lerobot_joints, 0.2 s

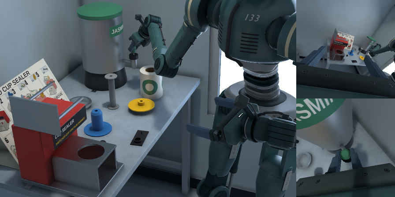R joints 16 23 109 95 -1 -76 144, 16 -761 205, 10 -64 -76, -99 -16 0, 25. L joints 36 47 -5 85 -55 85 -49, 498 270 488, 18 -97 -14, -96 -21 19, 110. Torso joints 494. Base. Camera 1223 1045 1114, -51 -72 -48, -80 59 -3
{"right_j1.pos": 16.5, "right_j2.pos": 23.2, "right_j3.pos": 109.3, "right_j4.pos": 94.6, "right_j5.pos": -0.8, "right_j6.pos": -76.4, "right_j7.pos": 143.9, "right_grip.pos": 23, "left_j1.pos": 35.6, "left_j2.pos": 46.9, "left_j3.pos": -4.8, "left_j4.pos": 84.7, "left_j5.pos": -55.3, "left_j6.pos": 85.4, "left_j7.pos": -49.4, "left_grip.pos": 100, "t1.pos": 493.5, "forward.pos": 0.0, "left.pos": 0.0, "turn_left.pos": 0.0}

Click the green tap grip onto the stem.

{"right_j1.pos": 16.4, "right_j2.pos": 23.0, "right_j3.pos": 109.8, "right_j4.pos": 93.2, "right_j5.pos": -0.6, "right_j6.pos": -75.0, "right_j7.pos": 143.6, "right_grip.pos": 0, "left_j1.pos": 35.7, "left_j2.pos": 46.9, "left_j3.pos": -4.9, "left_j4.pos": 84.9, "left_j5.pos": -55.4, "left_j6.pos": 85.2, "left_j7.pos": -49.2, "left_grip.pos": 100, "t1.pos": 493.5, "forward.pos": -0.2, "left.pos": -0.1, "turn_left.pos": 0.0}
